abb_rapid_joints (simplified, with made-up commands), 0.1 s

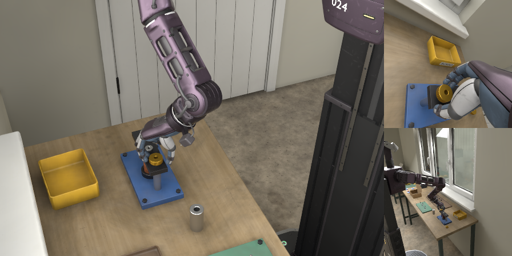R joints 74 40 -130 107 35 -81 154, 403 -239 112, -1 0 -100, 51 -86 -1, 38, tips 13 13 104, 20 65 105, 6 65 105, -8 34 55, -18 32 50. Torso joints 872. Base. Camera 929 442 939, -51 -55 -65, -73 68 0
MoveAbsJ [73.8,40.0,-130.3,107.3,34.8,-80.8,154.0], v10, fine, tool0;
g_MoveTo 38.5;
Set_thumb [12.9,13.5,104.4];
Set_index [19.8,64.5,105.3];
Set_middle [5.6,64.5,105.2];
Set_ring [-8.0,34.2,55.4];
Set_little [-17.6,32.4,50.3];
Set_torso [872.0];
Set_base [0.0,0.0,0.0];

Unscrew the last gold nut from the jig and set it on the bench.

MoveAbsJ [75.5,37.7,-132.0,105.7,39.7,-81.3,158.9], v100, fine, tool0;
Set_thumb [13.0,13.6,104.4];
Set_index [20.3,64.7,105.3];
Set_middle [4.7,65.1,105.2];
Set_ring [-8.1,34.3,54.8];
Set_little [-17.4,32.4,50.5];
